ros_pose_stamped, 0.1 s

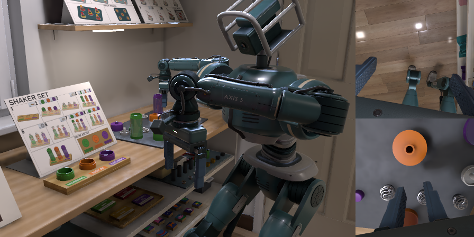R -33 -708 100, 1 0 -100, -65 -76 -1, 27. L 502 212 200, 0 0 -100, 0 -100 0, 110. Base. Camera 953 837 558, -55 -79 -28, -82 57 1
right_pose: {position: {x: -0.0335, y: -0.7082, z: 0.0997}, orientation: {x: -0.939, y: 0.345, z: -0.003, w: 0.003}}
right_gripper: {position: 0.0273}
left_pose: {position: {x: 0.5017, y: 0.2120, z: 0.1998}, orientation: {x: 1.000, y: 0.000, z: 0.000, w: 0.000}}
left_gripper: {position: 0.1100}
base: {forward: 0.0000, left: 0.0000, turn_left: 0.000}

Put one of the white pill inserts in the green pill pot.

right_pose: {position: {x: -0.0798, y: -0.7391, z: 0.0867}, orientation: {x: -0.923, y: 0.386, z: 0.001, w: -0.002}}
left_pose: {position: {x: 0.5016, y: 0.2120, z: 0.1994}, orientation: {x: 1.000, y: 0.000, z: 0.000, w: 0.000}}
base: {forward: -0.0002, left: -0.0001, turn_left: 0.000}
